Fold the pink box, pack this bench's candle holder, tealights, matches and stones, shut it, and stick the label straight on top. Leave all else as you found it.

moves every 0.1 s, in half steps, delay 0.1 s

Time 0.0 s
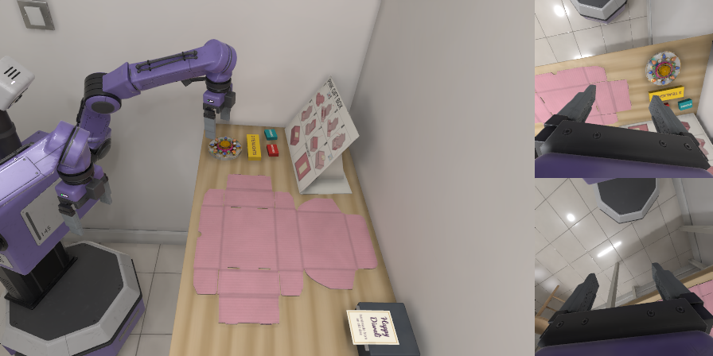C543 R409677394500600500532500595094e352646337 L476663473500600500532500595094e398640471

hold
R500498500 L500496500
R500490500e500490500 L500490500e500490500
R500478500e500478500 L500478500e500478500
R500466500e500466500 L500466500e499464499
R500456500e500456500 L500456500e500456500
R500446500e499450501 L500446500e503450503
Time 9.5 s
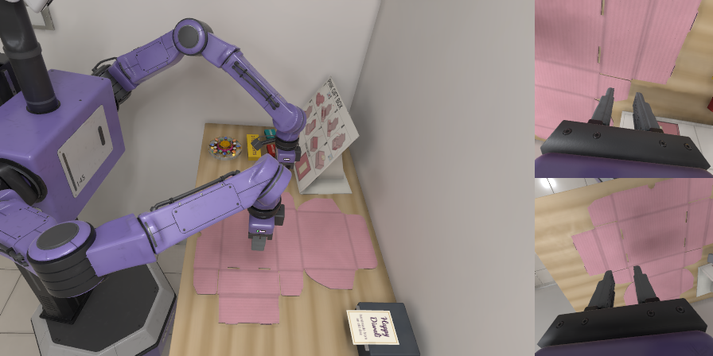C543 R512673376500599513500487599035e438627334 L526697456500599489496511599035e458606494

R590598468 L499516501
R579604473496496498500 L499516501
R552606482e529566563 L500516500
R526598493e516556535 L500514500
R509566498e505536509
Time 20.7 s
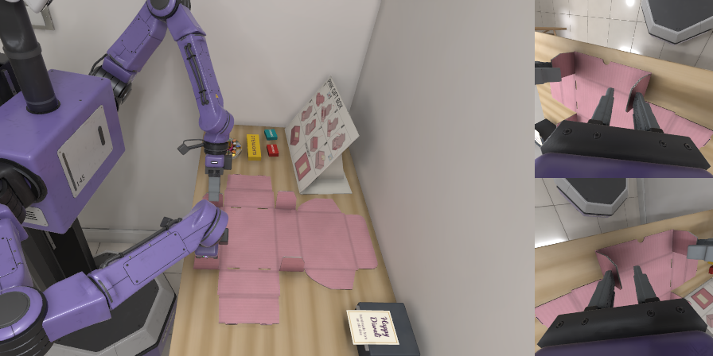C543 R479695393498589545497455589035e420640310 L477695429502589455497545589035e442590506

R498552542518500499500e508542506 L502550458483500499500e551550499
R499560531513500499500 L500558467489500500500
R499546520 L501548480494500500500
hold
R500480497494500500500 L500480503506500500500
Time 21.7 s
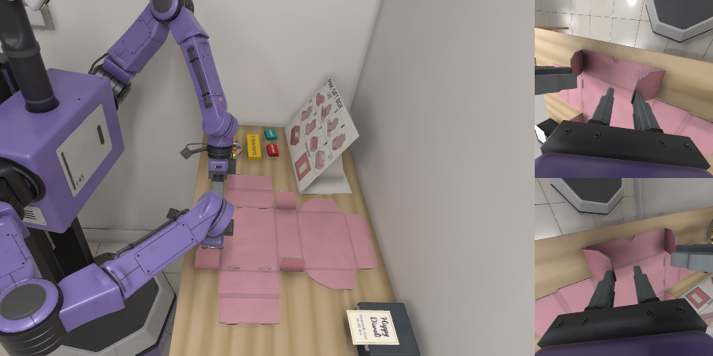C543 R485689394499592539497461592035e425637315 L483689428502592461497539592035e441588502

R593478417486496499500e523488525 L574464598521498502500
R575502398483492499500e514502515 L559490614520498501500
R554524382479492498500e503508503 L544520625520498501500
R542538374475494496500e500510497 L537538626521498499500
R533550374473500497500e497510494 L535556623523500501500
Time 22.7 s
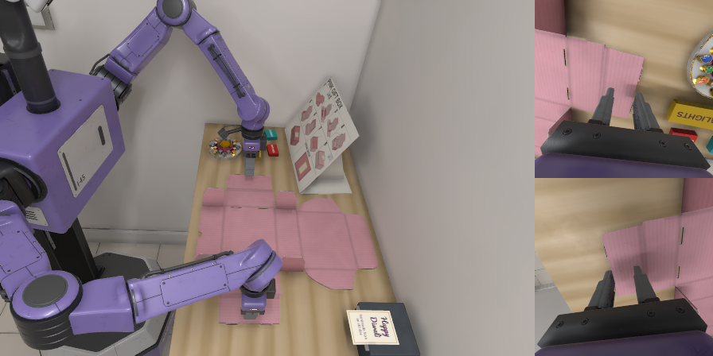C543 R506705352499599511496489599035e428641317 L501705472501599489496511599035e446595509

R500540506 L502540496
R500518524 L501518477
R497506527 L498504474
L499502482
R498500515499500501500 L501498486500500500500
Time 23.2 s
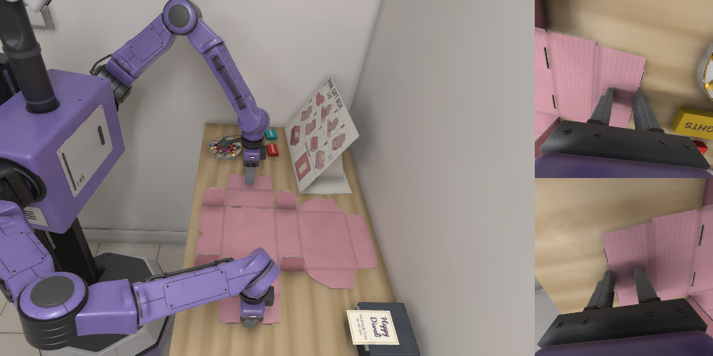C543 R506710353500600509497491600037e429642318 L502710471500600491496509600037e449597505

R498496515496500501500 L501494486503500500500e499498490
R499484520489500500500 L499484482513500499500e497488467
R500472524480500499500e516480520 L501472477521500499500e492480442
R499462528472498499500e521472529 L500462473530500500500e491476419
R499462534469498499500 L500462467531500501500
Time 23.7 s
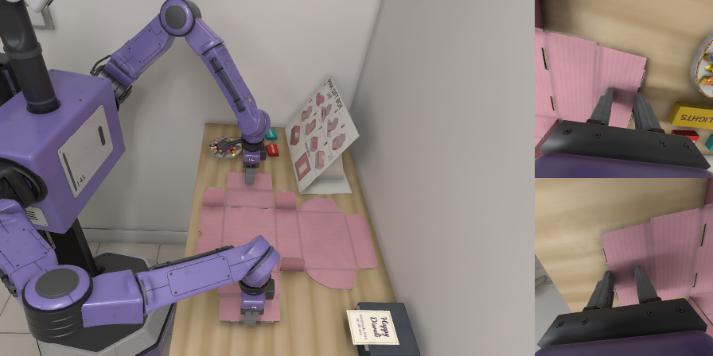C543 R506706354500600494497506600038e431638321 L502706470500600506496494600038e448594495

R498466540477498499500 L501464463523500501500
R498470542489498500500 L502468460511500500500
R499480537 L503478465
hold
R499506517
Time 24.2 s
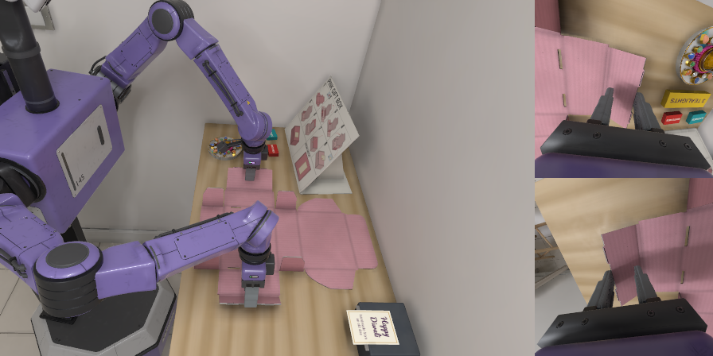C543 R506698359501598480497520598037e435632326 L502698465499598520496480598037e446591485

hold
hold
R500512511504500502500
hold
R500514506507500502500 L502510493493500498500
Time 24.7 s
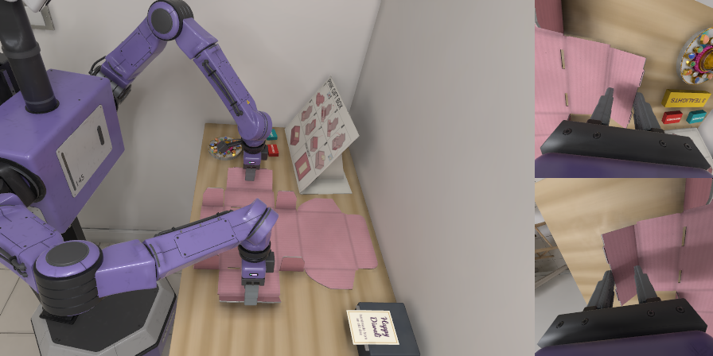C543 R506698359502598480496520598037e435632326 L502698465499598520496480598037e446591485

R500520492518500502500 L502518509483500499500
R501530477530500503500 L503526524472500499500
R500536465535502503500 L503534535465502500500
R501536463538502503500e468542456 L504534537462502500500
R501540475537502501500e473544465 L502538528463500499500
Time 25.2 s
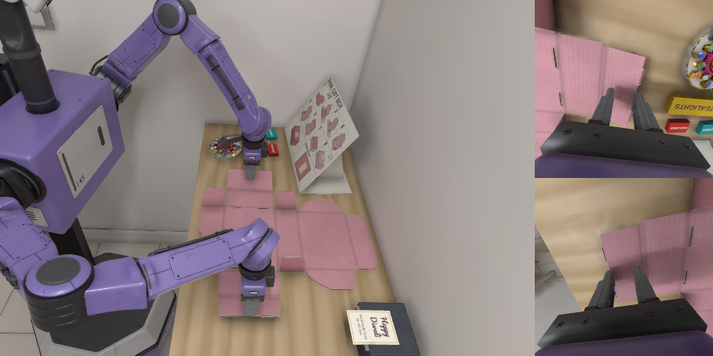C543 R506703354500600498497502600035e430637320 L502703470500600502497498600035e446593499

R499540490535500500500e483544475 L500540511466498499500
R498526510524500500500 L499526490475500499500
R499502520514500501500 L501500477
R500472527506500500500 L501470472494500500500
R499450531 L498452469
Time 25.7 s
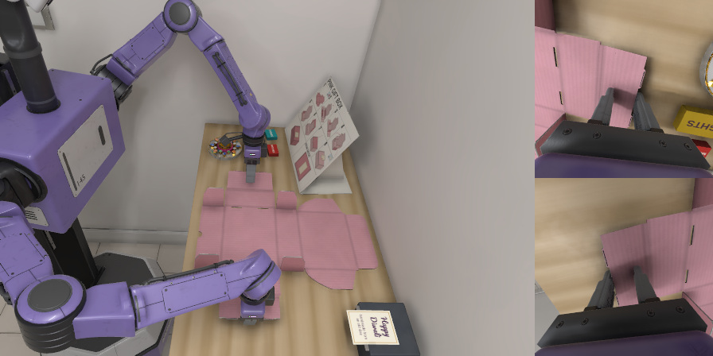C543 R506706354499599515497485599036e428642317 L502706469501599485497515599036e447597510

R497446541500500500500 L499446460500500500500
R498458545494500500500 L500458453506500500500
R500482547482500501500e523482528 L503480453520500501500
R501502543472500499500 L503502456528500501500
R500510530475500499500 L501510469523500501500
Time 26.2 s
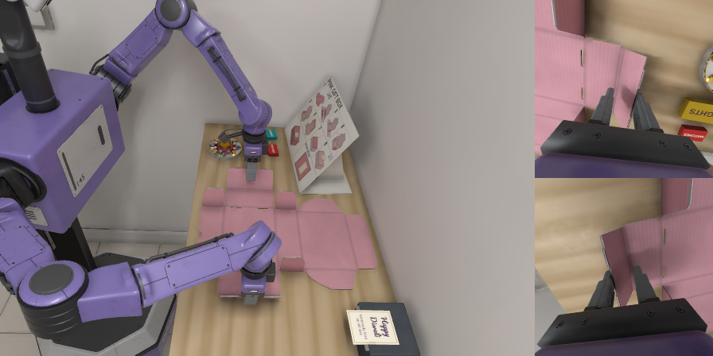C543 R505699363500600506497494600035e432636321 L503699461501600495497505600036e446592498

L499510484511500500500
L499504496
hold
hold
hold
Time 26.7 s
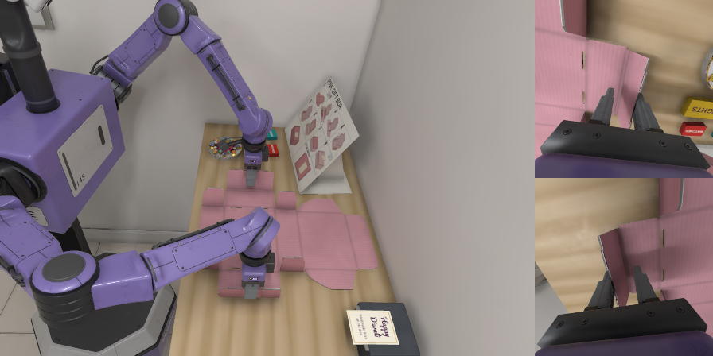C543 R505699365500600500497501600035e433635323 L502700459500600500497500600035e447592494

R500502500500500500464 L500500497500500500464
hold
hold
hold
R500498503 L500498500
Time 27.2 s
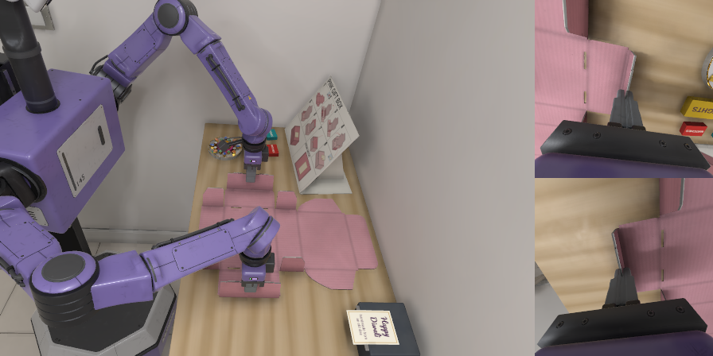C543 R505699365500600499497501600002e433635323 L502699459500600500497500600002e447592493

R501476507501500501500 L500476497
R499450514 L500450489e483486508
R499432525 L501434477
R497432538 L500430465
R497438549 L501438450
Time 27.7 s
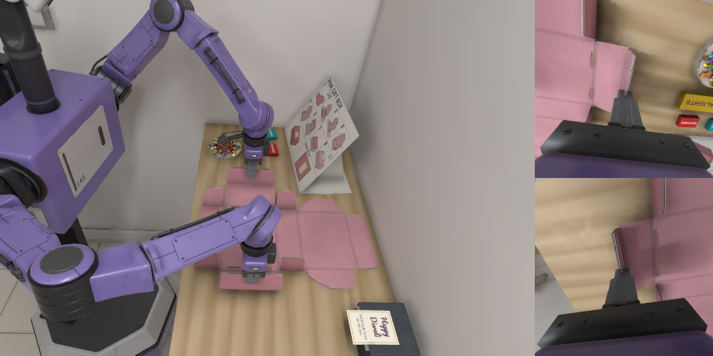C543 R505690368500600499497501600002e434630325 L502690456500600501497499600002e443589493

R499448558e512476527 L502448441
R499460566e517484533 L501462431
R499472569 L503472429
R499484552 L502486446
hold
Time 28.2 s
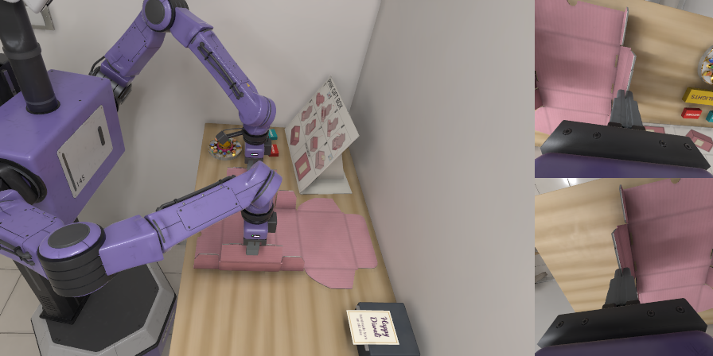C543 R505681381500600499497501600002e437625332 L503681443500600501497499600002e442588486

hold
R500500503 L500500497
hold
R500500503501500501540 L501500499500500500540
R499500501501500501540 L501500499500500500540
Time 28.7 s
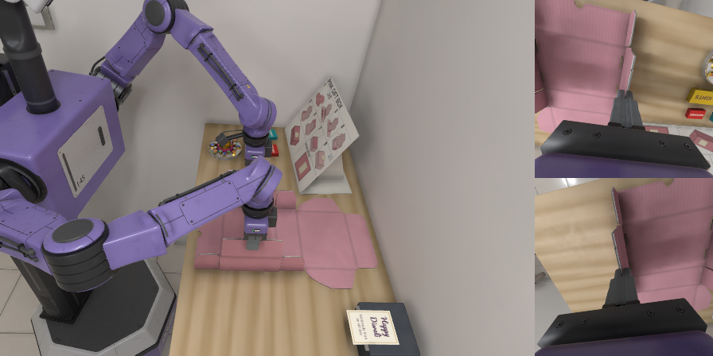C543 R505681382500600500497500600019e437625333 L503681442500600500497500600013e442588486

R500500500500500500540 L500500500500500500540
R499500499501500499540 L500500500499500499538
R500500500501500499540
R500500500500500500513
R500494500 L500494500
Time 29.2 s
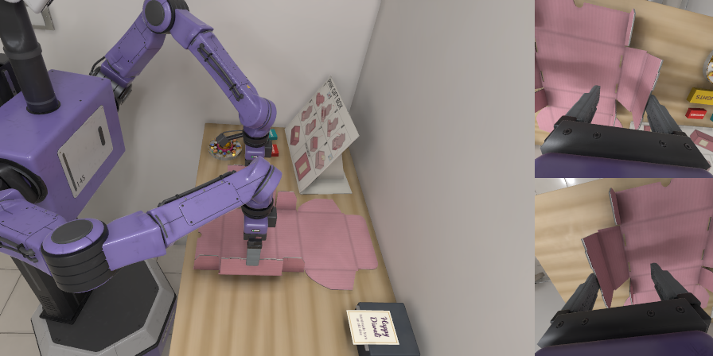C543 R505681382500600500497500600093e437625333 L503681442501600500497500600080e442588486

R500464500 L500472500
R500432503501494499500e495474507 L500446500499504501500
R495416518502472496500e495474507 L507432502501518504500
R490426539505446493500e500486508 L518438505501536507500
R489460562505428490500e508502512 L535458509502552511500
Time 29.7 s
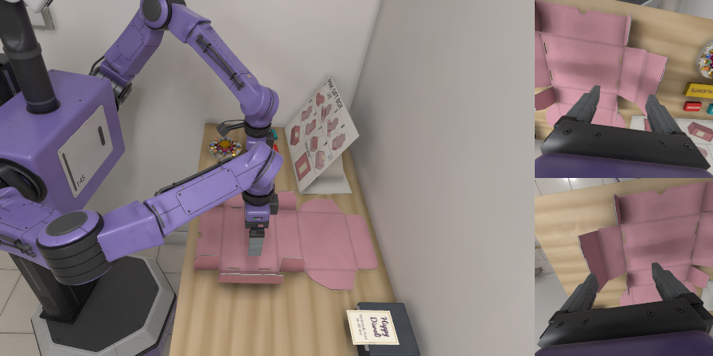C543 R504669385502600501482499598093e436621334 L504671442499600500506500600080e441587488

R490496577505422490500e515522513 L548478508501560513500
R491530582503420492500 L556494508500562511500
R493552578505420493500 L555506506498564510500
R494568571505420493500 L552516504495564507500
R497576562505420493500e523566519 L551524502496564504500
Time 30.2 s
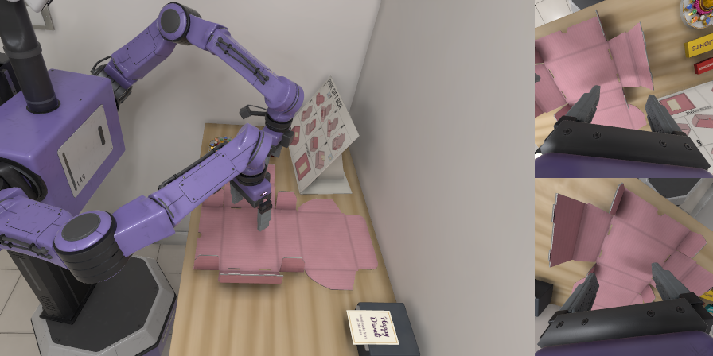C543 R502674402506600507428499570093e441628338 L515669444491600502552503585080e452598488

R499584555506420495500e522576521 L548532499494564503500
R501590548507420496500e519580521 L544538498494566500500
R501594540509420498500e513582520 L540544496494566497500e521534497
R503596533509424498500e509580519 L536546494493564495500e525542504
R501598521506440497500e502572514 L529548493493564493500
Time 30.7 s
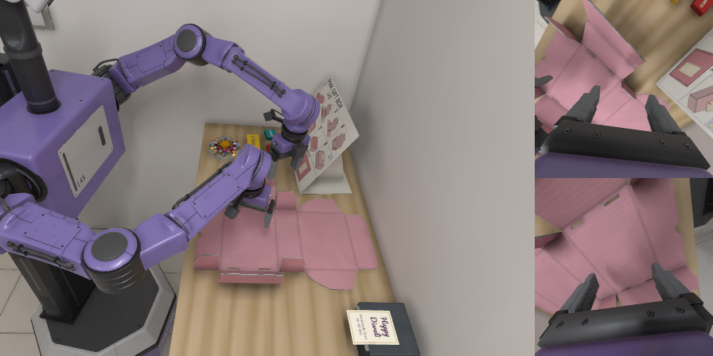C543 R502694412501599515401499515093e444646343 L525677443492600502587506549080e460609487

R501594510506460497500e500562508 L526552493495564491500
R501578504503480497500e497550506 L523550492495564488500
R499562501501492499500 L517550489495560488500
R500536500 L510532491495542491500
R500518500 L504516496
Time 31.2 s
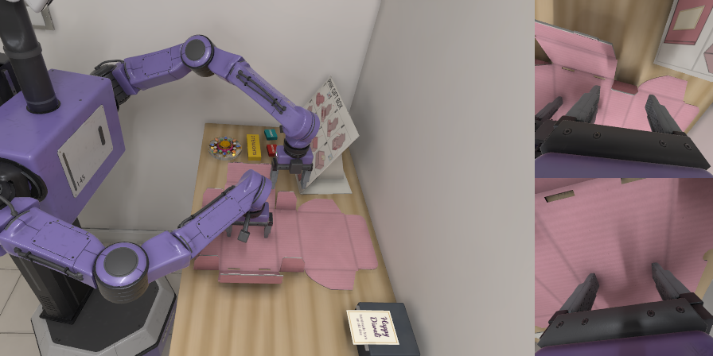C543 R502709414500598518400500497093e444656344 L530688441500600500600500505080e463616489

hold
hold
hold
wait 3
L506504500
hold
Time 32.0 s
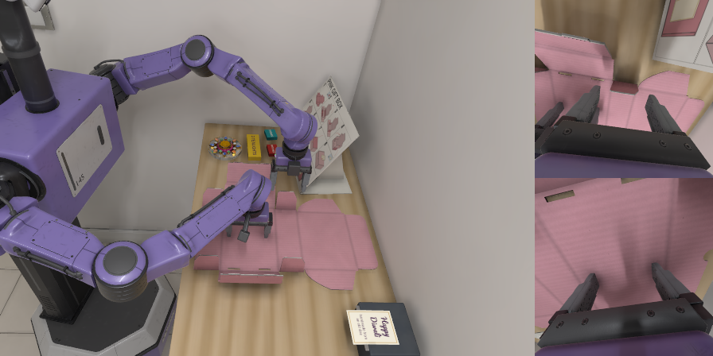C543 R502709414500599517400500497093e444656344 L530688441500600500600500503080e463616489

hold
hold
L503530497
L502558496
L502580496
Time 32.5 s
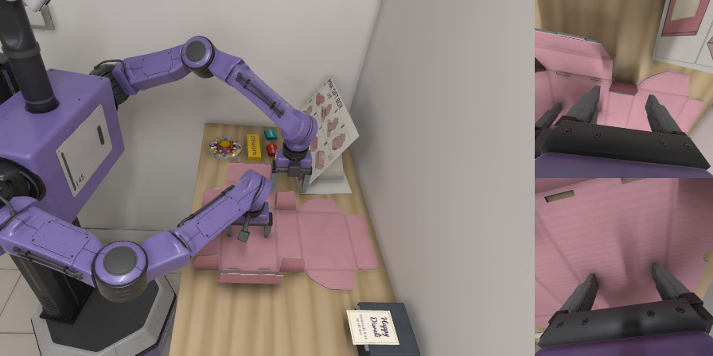C543 R502709414500599517400500497093e444656344 L530693441500600500600500503080e464618489

L502578496
L494548497
L487514498
L479480498
L475464499
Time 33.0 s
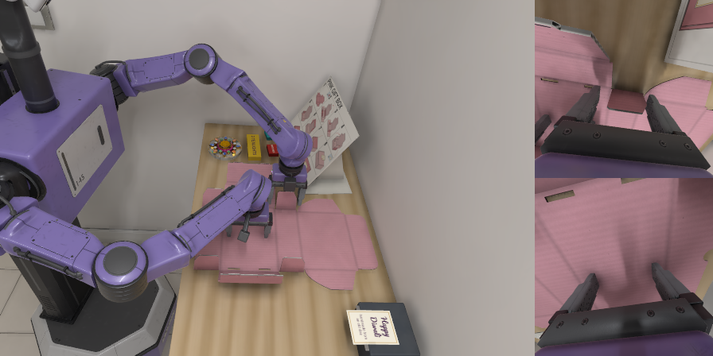C543 R502709414500599517400500497093e444656344 L528701440501600500600499503080e465620489

L468460497
L459462497e483462523
L451470497e482464525
L446476495e482468525
L441490495
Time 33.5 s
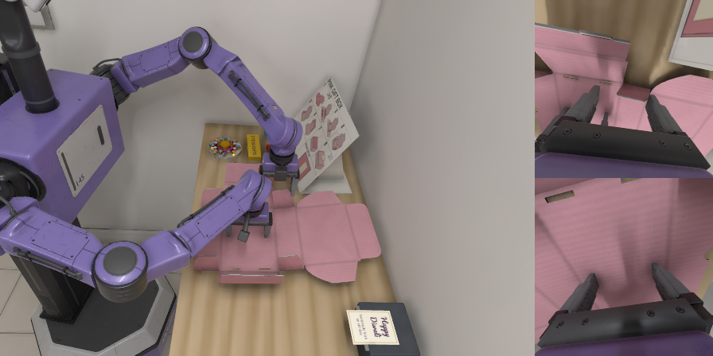C543 R502709414499599517400500496093e444656344 L520692440503600500600497503081e460610494

L438498495
L436508496
L438510497
L438486500
L436458504501500504500
